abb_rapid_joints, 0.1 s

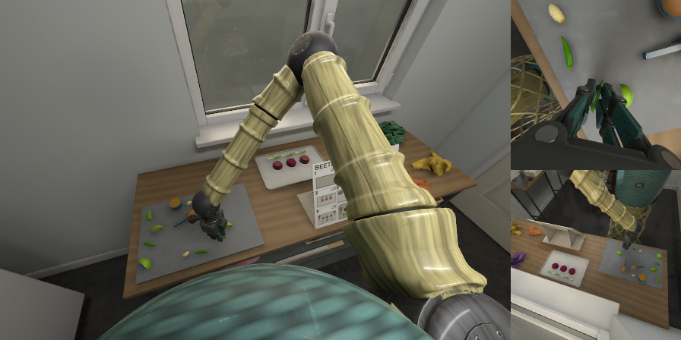R joints 108 9 43 124 -99 -44 54, 481 39 67, -1 -1 -100, 84 -54 0, 12. Torso joints 829. Base. Head -15 48. Camera 126 -21 815, 65 -17 -74, -26 -97 0
MoveAbsJ [107.8,8.9,42.9,124.0,-99.5,-44.2,54.3], vmax, fine, tool0;
g_MoveTo 12.4;
Set_torso [828.7];
Set_base [0.0,0.0,0.0];
Set_head [-15.0,48.0];

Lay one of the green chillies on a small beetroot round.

MoveAbsJ [108.4,9.3,42.9,124.3,-99.0,-44.1,53.8], vmax, fine, tool0;
g_MoveTo 9.8;
Set_base [0.2,0.0,0.0];
